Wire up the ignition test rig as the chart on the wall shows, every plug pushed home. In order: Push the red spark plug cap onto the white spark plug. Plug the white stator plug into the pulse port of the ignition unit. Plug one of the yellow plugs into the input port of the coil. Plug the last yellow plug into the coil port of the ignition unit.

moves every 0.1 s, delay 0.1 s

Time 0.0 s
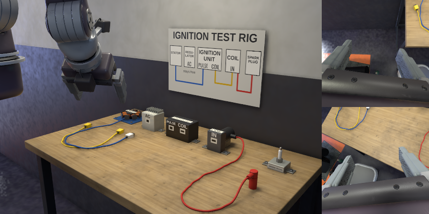C516 R464542423504573568599505488094e448432389 L332533524534572560565528429094e319424476

hold
B503496500
B512487500
B523475500
B531466500
B535461500
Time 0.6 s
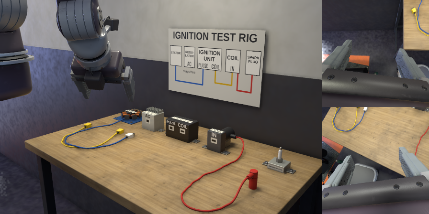C516 R475541426505573568599505488094e460432391 L343533526534572560565528429094e332423479

B534462500
B528468500
B518480500
hold
hold
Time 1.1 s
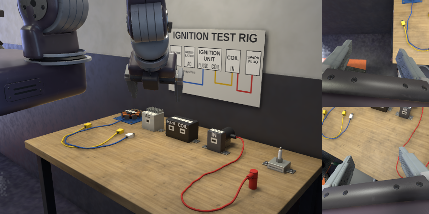C516 R496543430504573568599506488094e478432395 L364533530533573560565528429094e349424482

hold
hold
hold
hold
hold
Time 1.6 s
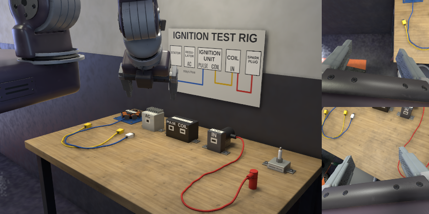C516 R494542429504573568599505488094e478432395 L362533530534572560565528429094e349424482

R499499500
hold
hold
hold
R500501499499499500500
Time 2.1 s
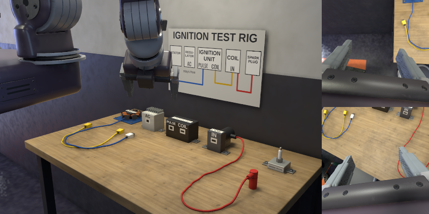C516 R494542429504573568599505488094e478432395 L361533530534572560565528429094e349424482

R499505496497496500500
R496511491494491500500
R494518485491485499500
R494525477487480498500
R497530469484475497500
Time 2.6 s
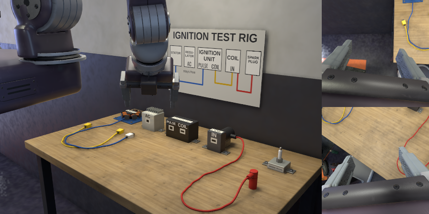C516 R492548424494580560600504504094e481433394 L362533530534572560565528429094e349424482

R504535460481470495500e520514501
R515538453478465491500e520518503 Le502501498
R528538451477461487500e522520504 Le501500500
R543537452478458483500
R558534460480457479500
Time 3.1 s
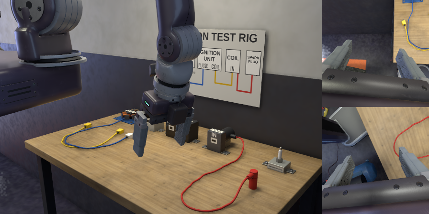C516 R503569399486598516574500567094e495445394 L362533530534573560565528429094e349424482

R571531472483455476500
R578527489487454474500
R579524508491453473500
R572519525496454474500
R562514539500456476500
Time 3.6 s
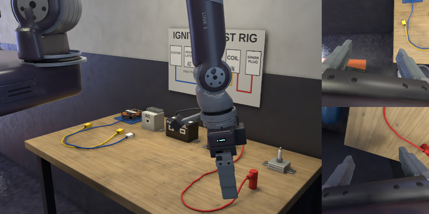C516 R538583395522597500507499600094e506458398 L362533530534572560565528429094e349424482

R548511549503458478500
R532509553506463482500
R519507552507467485500
R509505546507471488500
R502504538506477492500
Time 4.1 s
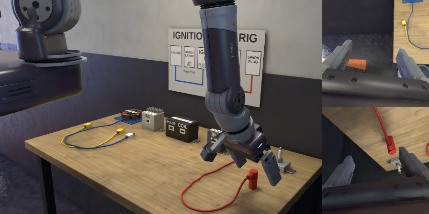C516 R557589423543584534438500578094e516473404 L362533530534573560565528429094e349424482

R499502527505484495500
R498501516504490497500
R498500506
R499499501
hold
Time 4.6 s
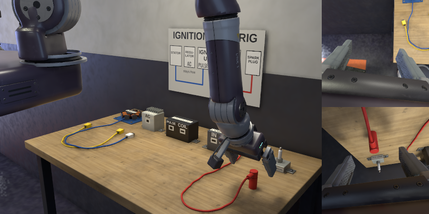C516 R557590431540580545426499567094e517477405 L362533530534573560565528429094e349424482

hold
hold
hold
R499498500
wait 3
R501504502500500499460
R504509504500501499460
R505514505500501500460
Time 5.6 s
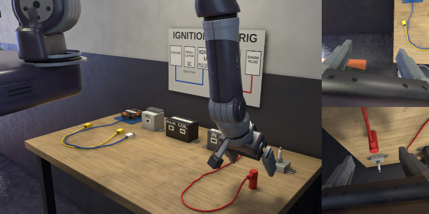C516 R557591431541580545426500567085e517477405 L362533530534573560565528429094e349424482

R505515504500501500476
R502517502500501500500
R501517501
R500511501500501500500
hold
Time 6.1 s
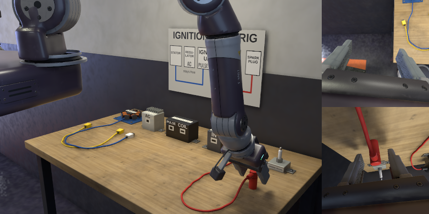C516 R560600433541580544427499568031e519487407 L362533530534573560565528429094e349424482

hold
R499498499500500500469
hold
R499499500
hold
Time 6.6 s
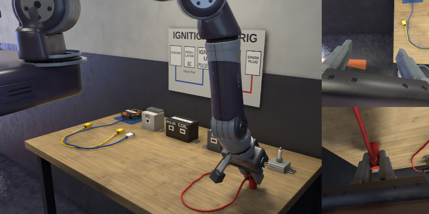C516 R559601433541580544427499569020e519487407 L362533530534573560565528429094e349424482

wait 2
R499486500
R501472501
R507463508500499500500
R515462517
R524468527
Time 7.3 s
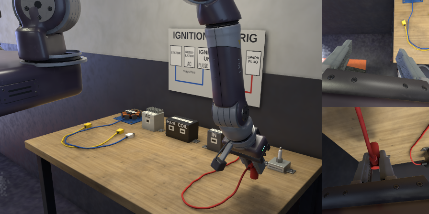C516 R562589435541580544427500569020e517475410 L362533530534572560565528429094e349424482

R530478533500499500500
R533485535
R533487534
R530491531501499500500
R526494528
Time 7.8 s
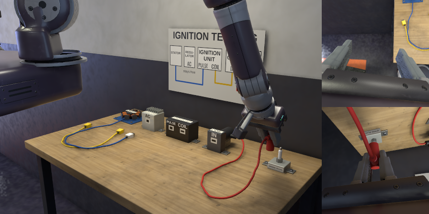C516 R576580450540580544427500568020e519473419 L362533530534573560565528429094e349424482

R520500521
R513503514
R506503507
hold
hold
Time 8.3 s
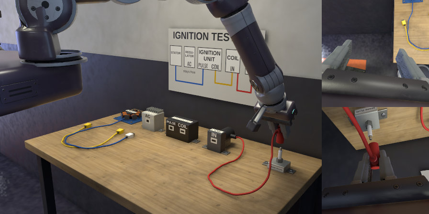C516 R586581461540580545426499567020e521480425 L362533530534573560565528429094e349424482

hold
R499499499
hold
R500502498
R500505497
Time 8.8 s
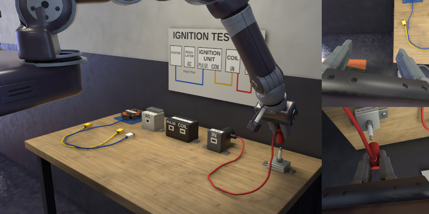C516 R586581461540580545426499567020e521480425 L362533530534573560565528429094e349424482

R500505497
R499504499
R499506500
R499510500
R499514499
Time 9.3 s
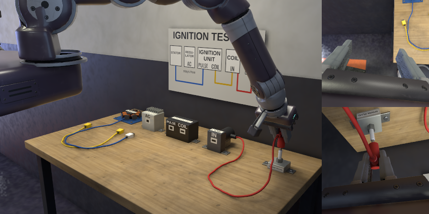C516 R587584460540580545426499567020e522483424 L362533530534573560565528429094e349424482

R499514499
R498509499
hold
R499504500499500500500
hold
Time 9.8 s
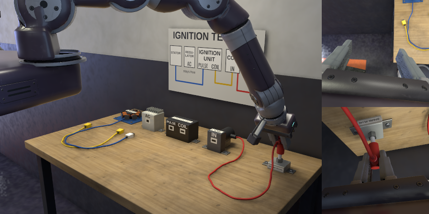C516 R587589460541579546426499567020e522488424 L362533530534572560565528429094e349424482

hold
R499513499
R499522499499500501500
R499522499
R499521499
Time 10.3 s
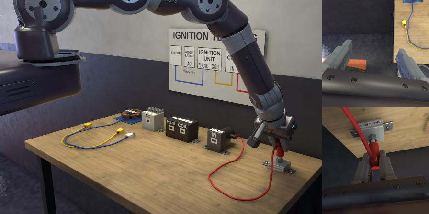C516 R586591460541579546426500567020e522491424 L361533530534572560565528429094e349424482

hold
R499520500498500503500
hold
hold
R499507500
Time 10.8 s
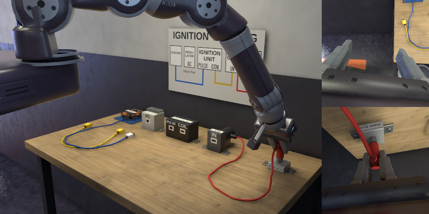C516 R586592460541579546425500567020e523492424 L361533529534572560565528429094e349424482

R499498500499500501500
R499497500
R499496500500500500500
R499496499
hold
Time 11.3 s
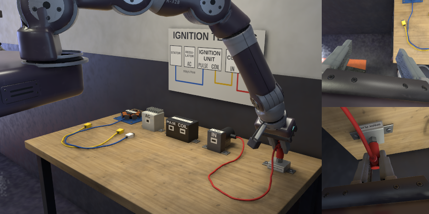C516 R587592460539580545426499567020e522490425 L363533530534573560565528429094e349424481

R499496499500500500513
hold
hold
hold
R498497499
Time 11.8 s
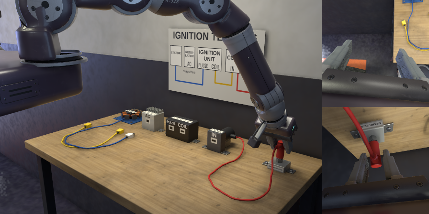C516 R587592460540580545426499567033e522490424 L362533530534573560565528429094e349424482

R495485496
R489472493
R477465497
R465466504
R456474513500499500500
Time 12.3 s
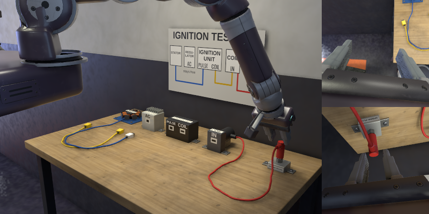C516 R582582458540580545426500567033e521478424 L362533530534573560565528429094e349424482

R451483519500498500503
R450490523
R449494525
R450496525500498501500
R449497525
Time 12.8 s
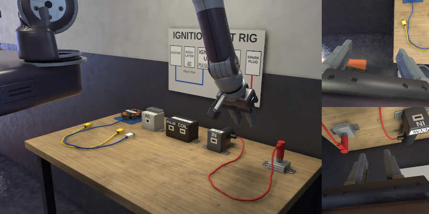C516 R556573469540580545425500566036e507462434 L362533530534573560565528429094e349424482

R450498525500498501500
R451498526500498501503
R451498527
R452499526500499500500
R452500525500498500500
